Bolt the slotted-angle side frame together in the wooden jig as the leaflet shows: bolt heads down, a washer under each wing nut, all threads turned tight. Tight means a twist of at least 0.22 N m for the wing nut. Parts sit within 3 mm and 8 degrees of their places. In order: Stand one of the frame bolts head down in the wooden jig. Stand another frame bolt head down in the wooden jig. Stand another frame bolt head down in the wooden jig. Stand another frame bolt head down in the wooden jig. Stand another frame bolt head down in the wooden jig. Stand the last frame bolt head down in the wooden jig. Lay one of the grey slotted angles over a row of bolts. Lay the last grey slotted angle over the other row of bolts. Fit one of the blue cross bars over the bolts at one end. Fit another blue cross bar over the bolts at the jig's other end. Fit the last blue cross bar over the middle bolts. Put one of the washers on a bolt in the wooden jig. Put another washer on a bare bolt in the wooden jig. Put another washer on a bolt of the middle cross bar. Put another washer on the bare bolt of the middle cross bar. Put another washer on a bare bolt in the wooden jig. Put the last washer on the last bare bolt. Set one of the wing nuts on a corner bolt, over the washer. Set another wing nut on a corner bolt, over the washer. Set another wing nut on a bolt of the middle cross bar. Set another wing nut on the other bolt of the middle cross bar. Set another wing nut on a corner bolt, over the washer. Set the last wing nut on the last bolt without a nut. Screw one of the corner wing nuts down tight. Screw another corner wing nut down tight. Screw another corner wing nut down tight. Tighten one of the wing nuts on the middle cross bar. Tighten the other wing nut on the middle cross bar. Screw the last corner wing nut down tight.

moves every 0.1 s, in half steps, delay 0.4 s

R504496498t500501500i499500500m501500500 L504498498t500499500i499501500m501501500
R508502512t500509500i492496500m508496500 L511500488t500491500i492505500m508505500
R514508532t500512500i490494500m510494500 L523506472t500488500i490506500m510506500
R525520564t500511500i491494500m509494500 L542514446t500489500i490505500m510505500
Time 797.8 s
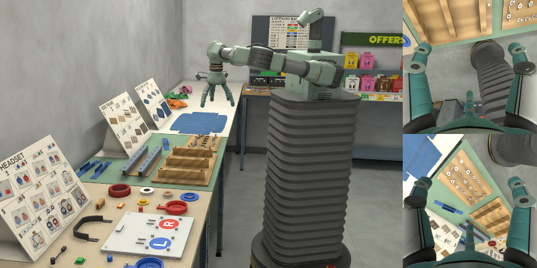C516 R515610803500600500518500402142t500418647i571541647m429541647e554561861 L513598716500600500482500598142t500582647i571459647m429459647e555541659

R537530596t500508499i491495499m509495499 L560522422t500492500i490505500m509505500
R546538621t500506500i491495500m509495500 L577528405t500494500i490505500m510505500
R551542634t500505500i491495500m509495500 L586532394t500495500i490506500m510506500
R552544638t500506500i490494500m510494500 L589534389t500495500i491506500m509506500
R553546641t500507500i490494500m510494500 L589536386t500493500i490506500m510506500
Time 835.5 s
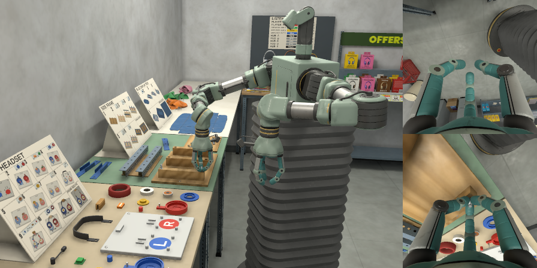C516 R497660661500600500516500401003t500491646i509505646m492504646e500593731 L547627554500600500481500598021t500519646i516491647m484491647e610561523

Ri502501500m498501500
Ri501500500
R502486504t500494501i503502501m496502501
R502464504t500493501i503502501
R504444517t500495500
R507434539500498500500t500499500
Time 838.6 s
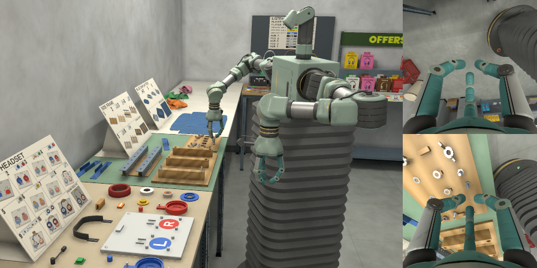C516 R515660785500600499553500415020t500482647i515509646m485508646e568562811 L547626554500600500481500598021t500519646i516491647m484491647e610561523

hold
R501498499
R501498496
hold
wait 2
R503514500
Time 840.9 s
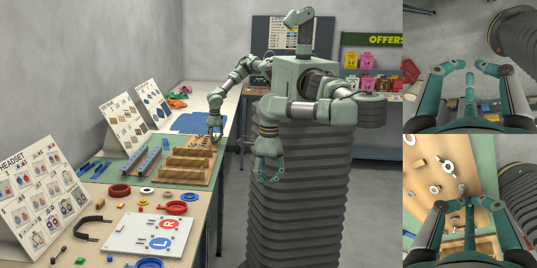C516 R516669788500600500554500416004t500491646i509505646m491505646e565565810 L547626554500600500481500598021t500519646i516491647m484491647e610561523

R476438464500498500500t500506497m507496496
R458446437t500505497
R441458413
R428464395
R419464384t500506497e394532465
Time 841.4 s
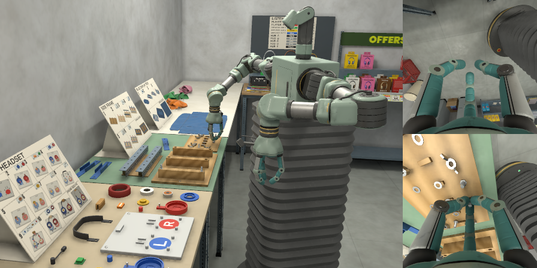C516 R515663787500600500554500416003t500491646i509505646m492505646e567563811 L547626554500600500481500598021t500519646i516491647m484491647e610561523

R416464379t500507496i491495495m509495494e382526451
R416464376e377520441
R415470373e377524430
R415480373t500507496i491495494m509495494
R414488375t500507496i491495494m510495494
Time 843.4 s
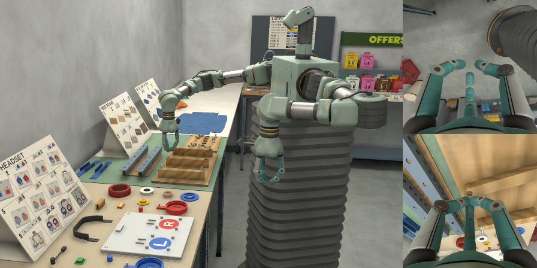C516 R458653705500600500555500417000t500492645i506504645m494503645e503580758 L547627554500600500481500598021t500519646i516491647m484491647e611561523

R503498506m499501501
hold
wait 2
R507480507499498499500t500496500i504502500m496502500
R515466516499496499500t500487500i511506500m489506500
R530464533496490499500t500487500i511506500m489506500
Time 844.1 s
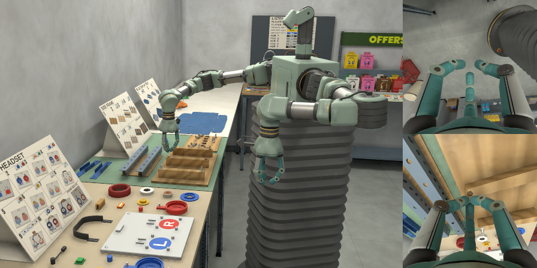C516 R458653706500600500555500417003t500490647i508505646m492505646e503580758 L547627554500600500481500598021t500519646i516491647m484491647e610561523

R547478549494484497500
R570490572491478495500
R586496590487472493500
R595498604487468493500
R599498608484466494500
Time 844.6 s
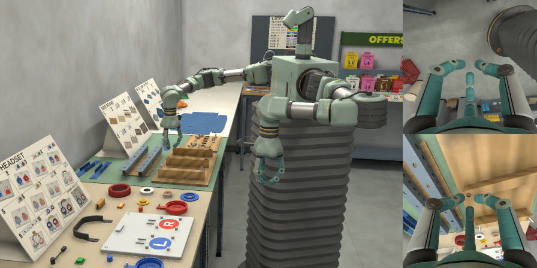C516 R461648709501600499559499419025t500479647i517510646m483510646e505577762 L547627554500600500481500598021t500519646i516491647m484491647e610561523

R602498608484466494500
R602500608483466495500
R602514605484466496500
R598532601484468496500
R587554588486472498500
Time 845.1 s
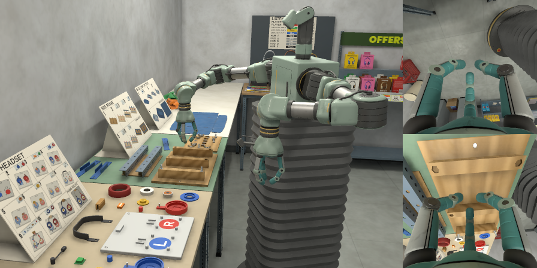C516 R481648729506599490575489435030t500477647i519511646m480511647e521575785 L547626554500600500481500598021t500519646i516491647m484491647e611561523

R571566573489476498500
R550562552493482499500
R533548535496488499500
R518526519
hold
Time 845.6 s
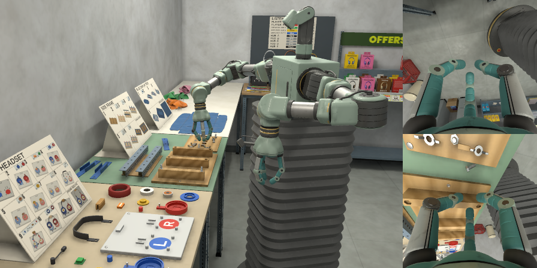C516 R502655751512597480588480457030t500477647i520511646m480511647e545572803 L547626554500600500481500598021t500519646i516491647m484491647e610561523

R504500501499500501500
hold
hold
hold
hold
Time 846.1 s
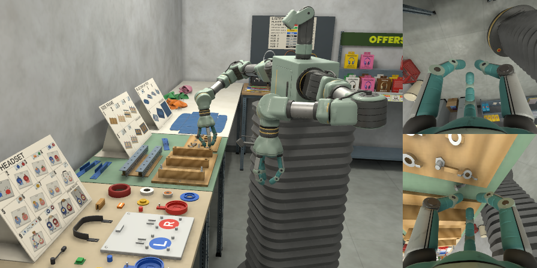C516 R507663758514597479591479464030t500477647i520511646m480511647e550572805 L547627554500600500481500598021t500519646i516491647m484491647e610561523

hold
R501496499
hold
hold
R501498499
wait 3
R497504494500514500500
R491512492500524500500
R491522492500526500500
R494528495500516500500
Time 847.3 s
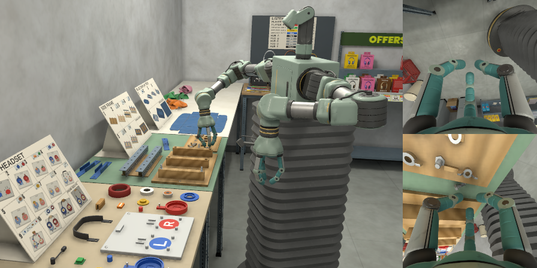C516 R507663757514597478591479464030t500477647i520511646m480511647e550572805 L547626554500600500481500598021t500519646i516491647m484491647e610561523

R497526497500508500500
R496520499
R493510496
R493506493
R490506491e481504491
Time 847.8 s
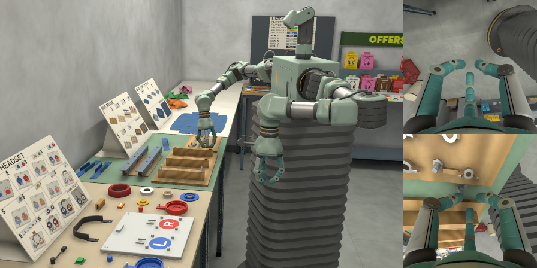C516 R506667756511597476585479452030t500477647i520511646m480511647e549574804 L547626554500600500481500598021t500519646i516491647m484491647e610561523

R488506492t500495502
R487506493t500494503
R488506495t500492503
R490506496t500492504
R490500496t500497501
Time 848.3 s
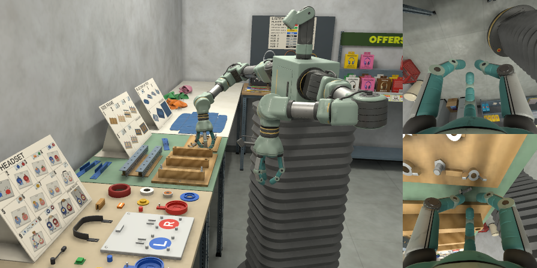C516 R504669755510597476585479451027t500481645i520511646m480511647e547575803 L547626554500600500481500598021t500519646i516491647m484491647e610561523

R494480497t500501499
R499462499501500501500t500508499i497498500m504498500
R499448501504496504500t500507499i496498500
R499448504510492507500t500503500i499499500m501499500
R496466507519482512500t500505498i493496497m507496497
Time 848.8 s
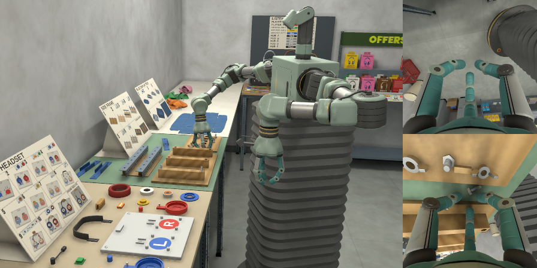C516 R500670753511597476585479451032t500474648i520511646m480511647e544576801 L547627554500600500481500598021t500519646i516491647m484491647e610561523

R495488512528476517500t500501500i499499500m501499500
R493504513530472517500t500504498i496498498m505497498
R495508512527476514500t500507497i493496496m508496496
R496506507517484508500t500499501i501501501m498501501
Rt500497502
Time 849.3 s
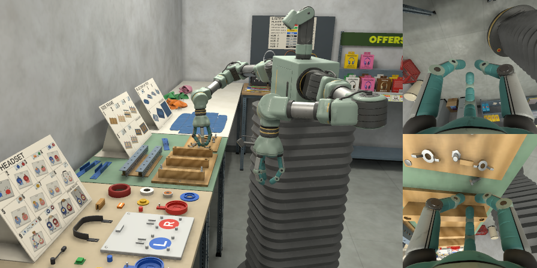C516 R500661754508598482588485454022t500481646i516509646m484509646e546573803 L547626554500600500481500598021t500519646i516491647m484491647e610561523

hold
hold
hold
hold
R504498501
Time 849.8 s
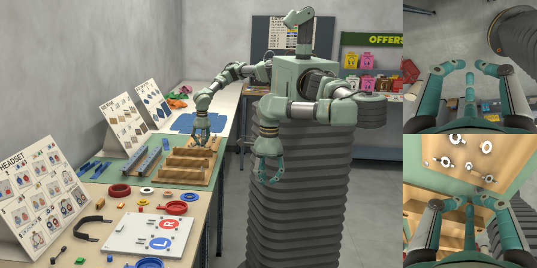C516 R498663757500600500595500468015t500484646i513508645m487507645e543574802 L547627554500600500481500598021t500519646i516491647m484491647e610561523

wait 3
R513502501494504497500t500496500i504502500m497502500
R523506502488506495500t500495500i505503500m496503500
R531508504483510492500
R533508503481510491500
R536508503480510490500t500499500
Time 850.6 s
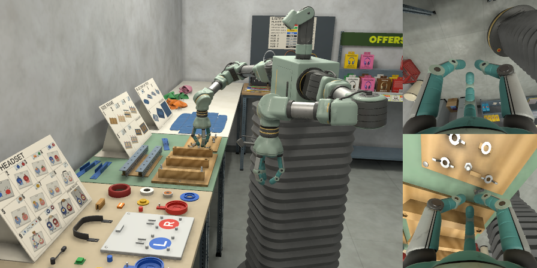C516 R498663757500600500595500468020t500482647i515509646m484509646e543573802 L547626554500600500481500598021t500519646i516491647m484491647e610561523

R531510502481510491500
R526514502486506492500
R516516501493504496500
R508518500
R501518499
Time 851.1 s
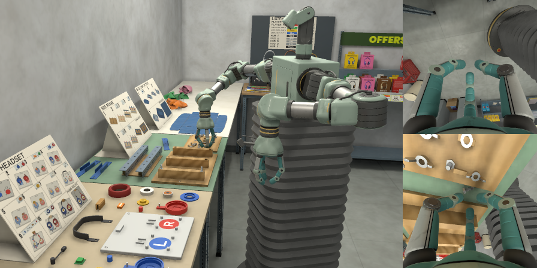C516 R505665757507599486592489462030t500477647i520512646m480512646e548573804 L547626554500600500481500598021t500519646i516491647m484491647e610561523

R497512497
R493506496
R491504495499500499500t500497501
R488504495t500496502
R487504493t500494502
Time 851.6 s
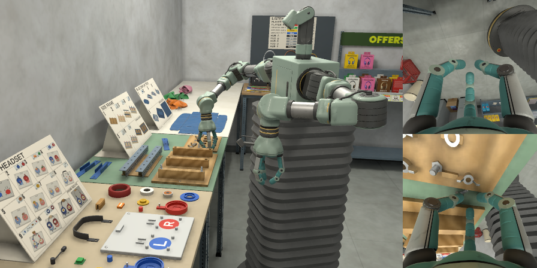C516 R507669757508598482590485460029t500479646i520512646m480512646e549573804 L547626554500600500481500598021t500519646i516491647m484491647e610561523

R487504493t500492503
R488506492
R490508493t500492503
R491506495t500494503
R493500496
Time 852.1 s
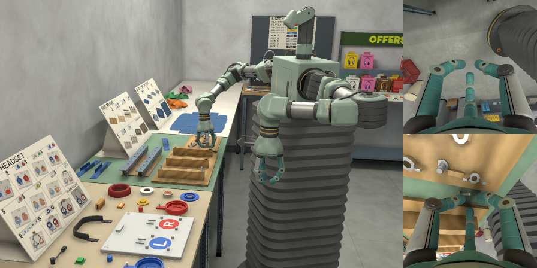C516 R505669756508598481590484460027t500481644i520512646m480512646e547575803 L547627554500600500481500598021t500519646i516491647m484491647e610561523

R496480499t500499501
R497458500501500501500t500508499i497498500m503498500
R496448504509500505500t500509498i496498500m504497500
R495454506519500509500
R491474510527500512500t500504498i498499499m502498499
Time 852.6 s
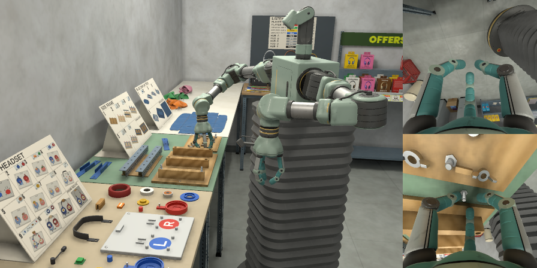C516 R502670754509598481590484460033t500472648i520512646m480512646e545576802 L547627554500600500481500598021t500519646i516491647m484491647e610561523

R491494513530500514500t500507497i494496497m507496497
R492504509523500510500t500502499i499499499m502499499
Rt500503499i495497498m505497498
Rt500505498i493496497m507496496
hold
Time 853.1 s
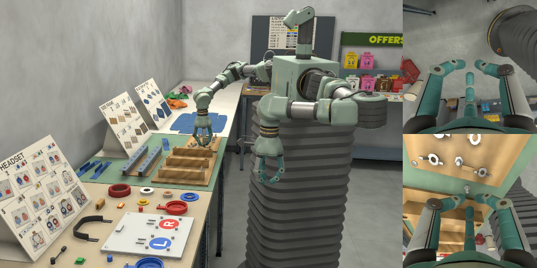C516 R500662756504600493591494459021t500482646i516509646m484509646e546573803 L547626554500600500481500598021t500519646i516491647m484491647e610561523

Rt500496502i504503503m495503503
Rt500492503i508505504m490506505
Rt500492503i508505504
hold
hold
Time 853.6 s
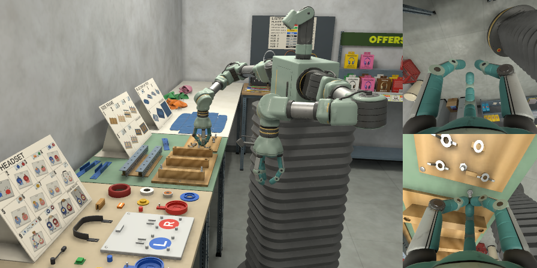C516 R499663757500600500591500458003t500489643i508505642m493504642e544574802 L547626554500600500481500598021t500519646i516491647m484491647e610561523

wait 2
R501514501e490498496
R503530503e486504492
R501542501e488516492
R501538501t500505500i496498500m504498500e491520492
R501526501i495497500m505497500e493514493
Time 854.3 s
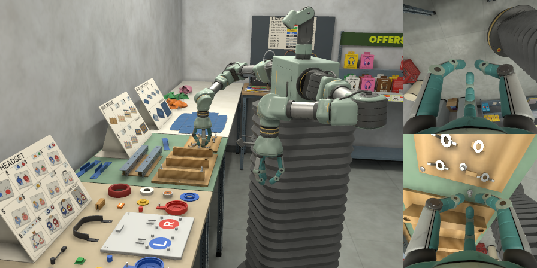C516 R499663757500600500591500458024t500480647i517510647m483510647e544574802 L547626554500600500481500598021t500519646i516491647m484491647e610561523

Rt500505500e497506497
Rt500505500i495497500m505497500
R503498500t500505500i495497500m505497500
Rt500504499i495497498m505497498
Rt500502500i498499500m503499500
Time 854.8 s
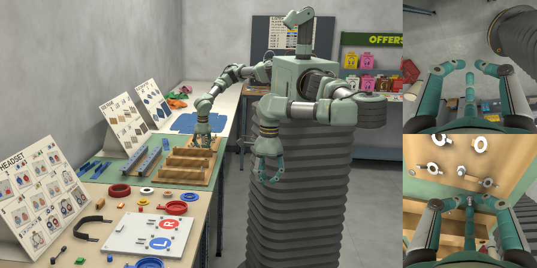C516 R499671757500600500591500458018t500484647i514509647m485509647e542576800 L547626554500600500481500598021t500519646i516491647m484491647e610561523

Ri499499500m502499500
Rt500503499i497498498m504498498
Rt500506497i492495495m508495495
R501494501t500504497i494496496m506497496
R501476501t500503498i496498498m504498498
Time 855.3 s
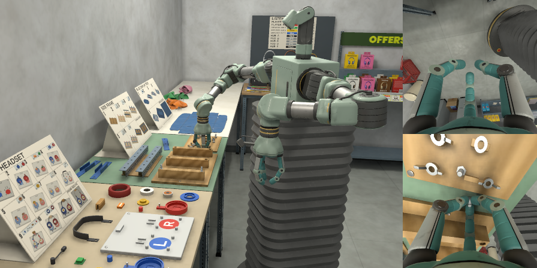C516 R499671757500600500591500458006t500489647i509505647m491505647e542577800 L547627554500600500481500598021t500519646i516491647m484491647e610561523

R501454499
R494426492t500506497i493496496m507496496
R486410479i492495495m508495495
R470404462
R456414441t500507497i491495495m509495495
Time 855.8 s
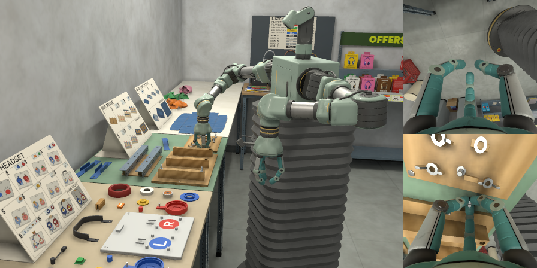C516 R499670757500600500591500458004t500490646i508505646m491505646e542576801 L547627554500600500481500598021t500519646i516491647m484491647e610561523

R439440419500502500500e420496451
R425466404e404502436
R416486393
R410494388500502500500
R409498383
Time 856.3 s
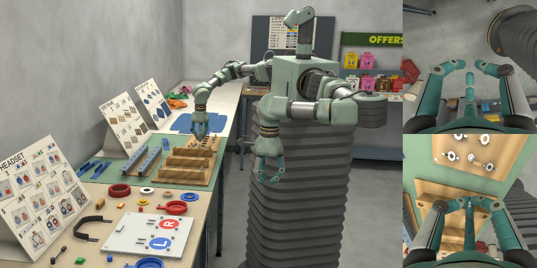C516 R495652751500600500591500458003t500490646i508504646m492504646e540571800 L547626554500600500481500598021t500519646i516491647m484491647e610561523

R410502382499504501500t500506497i492495496m508496496
R415510389
R424518400i493496496
R442522425t500505498
R460520446m507496496
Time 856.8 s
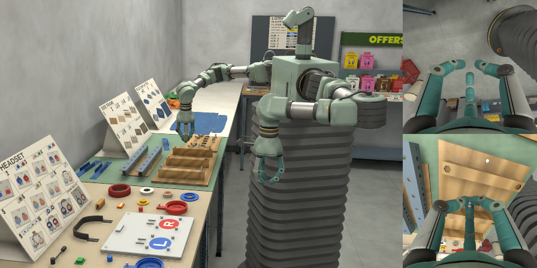C516 R476648728500600500590500457003t500490646i508505646m492504646e518574782 L547627554500600500481500598021t500519646i516491647m484491647e610561523

R479512473i494496497
Rt500505498m506497497
Rt500504498i495497497
Ri495497497m505498497
Rt500503498
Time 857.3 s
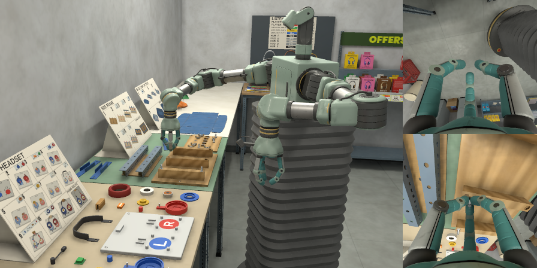C516 R460652707500600500590500456003t500490646i508505646m492504646e504578760 L547627554500600500481500598021t500519646i516491647m484491647e610561523

Ri496498498m504498498
hold
R502498504t500505498i494496497m507497497
Rt500506498i493496496m508496496
Rt500506497
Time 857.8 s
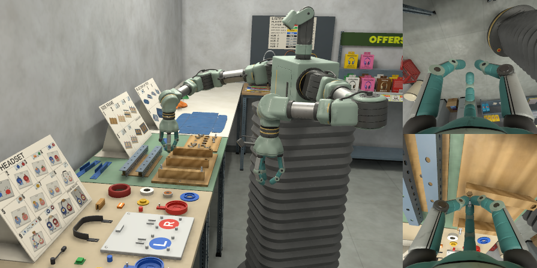C516 R458653705500600500590500456004t500490646i508505646m491505646e503579758 L547627554500600500481500598021t500519646i516491647m484491647e611561523

Rt500505497m507496496
Rt500504498i494496497m506497497
Ri495497497
R501496501i494496497
R501502501
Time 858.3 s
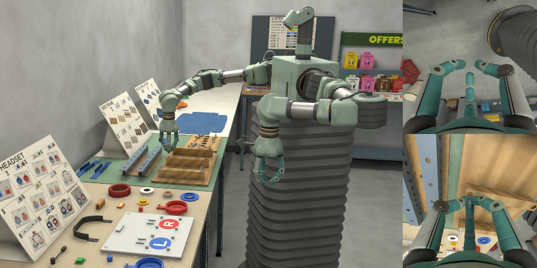C516 R458653706500600500590500456003t500490646i508505646m492505646e503579758 L547627554500600500481500598021t500519646i516491647m484491647e610561523

R500510500
R500520500
R501522501t500504498i495497497m505497497
R501522501
R501522501500502500500
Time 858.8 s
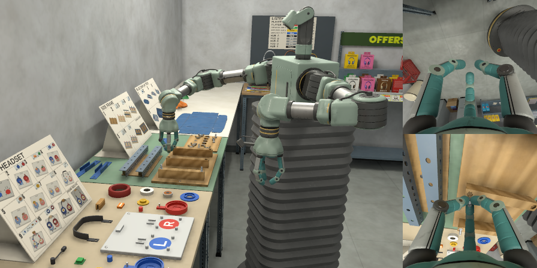C516 R458653706500600500590500456004t500490646i508505646m492505646e503579758 L547627554500600500481500598021t500519646i516491647m484491647e610561523

R501518501
R503510503
hold
Ri494497497m506497497
Rt500505498
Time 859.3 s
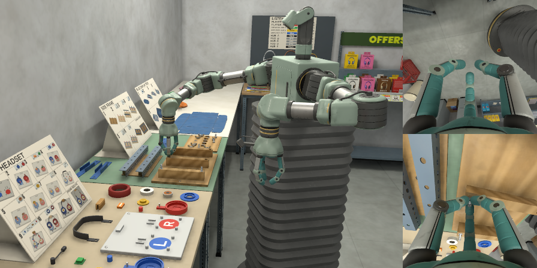C516 R458658705500600500590500456004t500490646i508505646m491505646e503582757 L547627554500600500481500598021t500519646i516491647m484491647e610561523

hold
Rt500502499i497498498m503498498
Rt500499500i500499500m500499500
Rt500498500i501501500m499501500
Rt500497500i502501500m497501500
Rt500497500i503502500m497502500
hold
Ri503502500m497502500
hold
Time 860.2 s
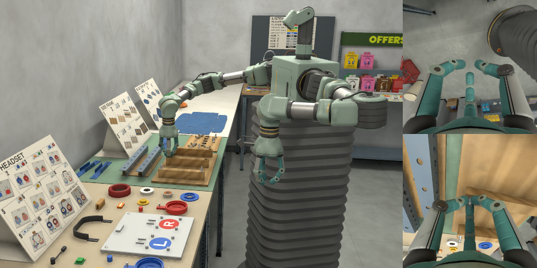C516 R458660706500600500589500455006t500489646i509505646m491505646e503582757 L547627554500600500481500598021t500519646i516491647m484491647e610561523

R501486501t500496500i506503501m494503501
R503466503i507504501m496502501
R508446512i504502500
R520434529i501500500
R533444552i499499500
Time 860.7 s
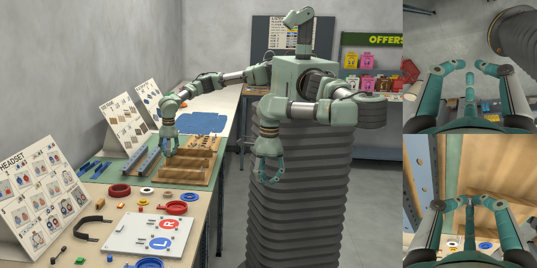C516 R458660706500600500589500455013t500486646i512507646m487507646e504582757 L547627554500600500481500598021t500519646i516491647m484491647e610561523

R547462573
R559484592
R570494608
R576498619
R580498623
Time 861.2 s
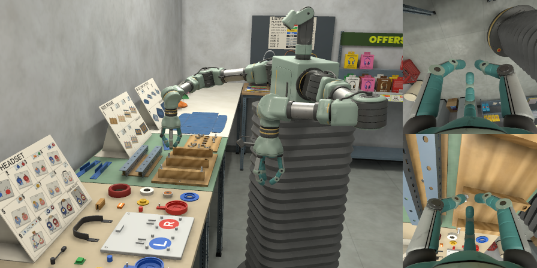C516 R462649711499600500589501455021t500482646i516509646m484509647e505576763 L547627554500600500481500598021t500519646i516491647m484491647e611561523

R580500623
R581504621
R579510621
R579516621
R579522621
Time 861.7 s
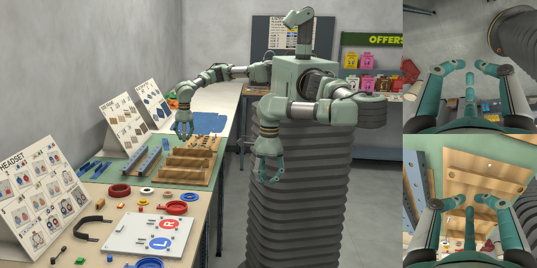C516 R477648736499600500589501455020t500482646i516509646m484509647e521573785 L547626554500600500481500598021t500519646i516491647m484491647e610561523

R579526621
R579530618
R579530618
R575530613
R571528606
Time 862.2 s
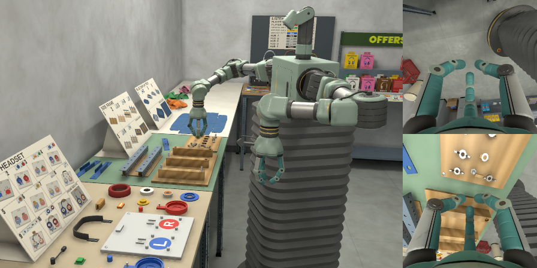C516 R495652763500600500589500455020t500482646i516509646m484509647e545570803 L547626554500600500481500598021t500519646i516491647m484491647e610561523

R559524590
R545516569
R529508543
R515504519
hold
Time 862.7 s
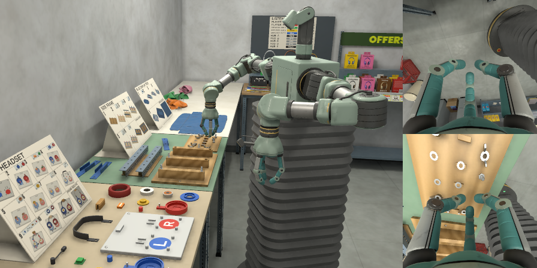C516 R511659789500600500589500455020t500482646i516509646m484509647e566563811 L547626554500600500481500598021t500519646i516491647m484491647e610561523

R503498500
hold
hold
hold
hold
R501496499
